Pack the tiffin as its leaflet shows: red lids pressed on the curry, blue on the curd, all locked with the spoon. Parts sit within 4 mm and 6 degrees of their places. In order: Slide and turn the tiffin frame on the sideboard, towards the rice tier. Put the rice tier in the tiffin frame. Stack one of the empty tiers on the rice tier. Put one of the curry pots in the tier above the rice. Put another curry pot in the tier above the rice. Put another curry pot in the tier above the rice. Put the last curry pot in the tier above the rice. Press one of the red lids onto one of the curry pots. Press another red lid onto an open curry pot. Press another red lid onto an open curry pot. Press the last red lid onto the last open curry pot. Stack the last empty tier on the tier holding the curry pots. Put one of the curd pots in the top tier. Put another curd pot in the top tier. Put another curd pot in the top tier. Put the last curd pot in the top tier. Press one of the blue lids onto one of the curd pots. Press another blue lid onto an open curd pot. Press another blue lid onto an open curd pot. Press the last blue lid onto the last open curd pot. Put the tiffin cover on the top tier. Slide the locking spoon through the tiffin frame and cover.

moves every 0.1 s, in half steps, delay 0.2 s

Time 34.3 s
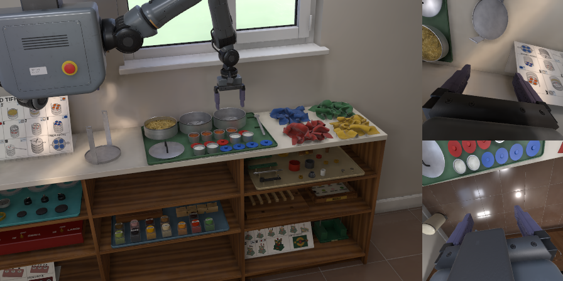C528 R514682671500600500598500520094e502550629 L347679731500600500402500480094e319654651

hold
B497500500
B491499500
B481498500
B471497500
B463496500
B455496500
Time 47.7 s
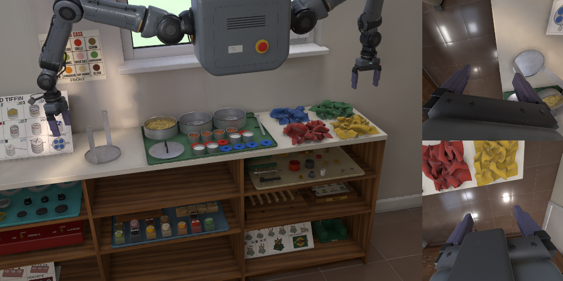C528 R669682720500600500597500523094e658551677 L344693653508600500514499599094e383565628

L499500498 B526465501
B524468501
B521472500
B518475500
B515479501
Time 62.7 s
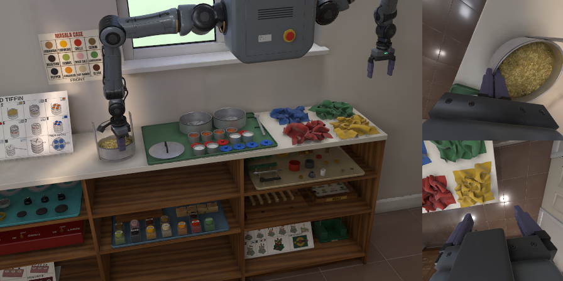C528 R695682751500600500597500523094e684551709 L390736685494599510449489585007e406595654

L499506498
hold
hold
hold
hold
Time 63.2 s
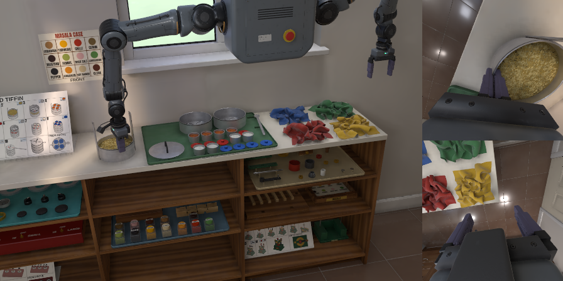C528 R695682751500600500597500523094e684551709 L389737686495599509449490585014e406598654

hold
hold
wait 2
L503500500
hold
L502500499
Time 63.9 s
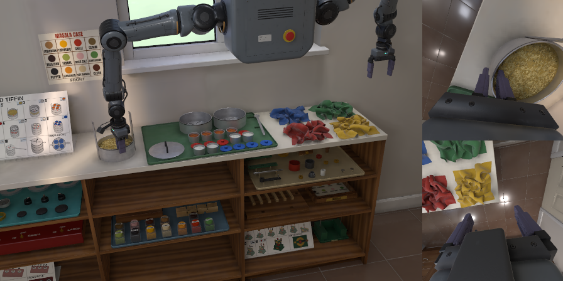C528 R695682751500600500597500523094e684551709 L389738686494599510449489585020e406598654

hold
hold
L500488500
L500474500
L503456503
L512444508500500500504
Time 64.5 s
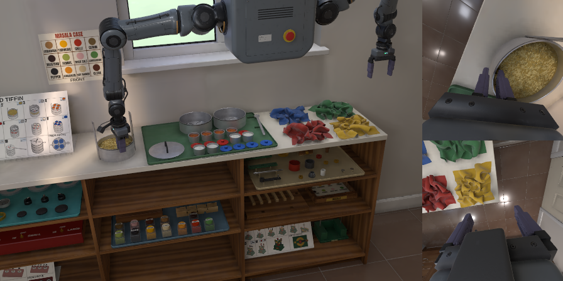C528 R695682751500600500597500523094e684551709 L389736686494599510449489585020e406597654

L531454521500502500500
L552474535499506498500
L571490548499508498500
L583498556497508500500
L588500560496510498500
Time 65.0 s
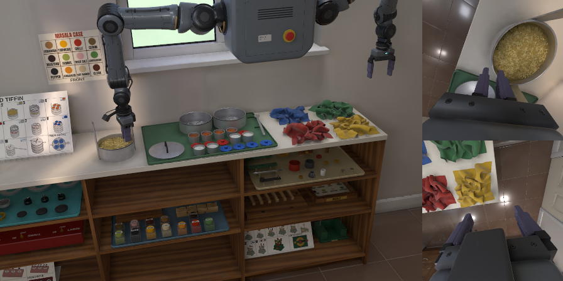C528 R695682751500600500597500523094e684551709 L398725691495599509451489587022e405585658

L589500561496510498500
L588500563496510498500
L588500560496510498500
L588500560497508500500
L588500560497508500500e528614503
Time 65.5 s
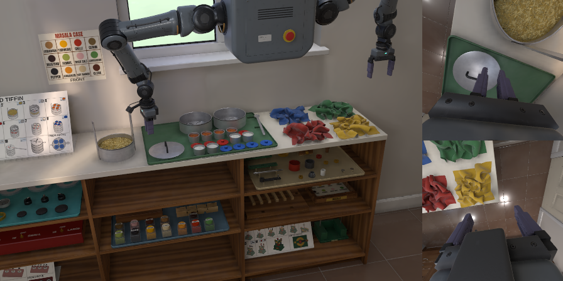C528 R695682751500600500597500523094e684551709 L422725708497600506460493591024e406598655

L589502561496510498500
L588502560496510498500
L588500563496508498500
L588500560496510498500e534572576
L588500560497510500500e526546595
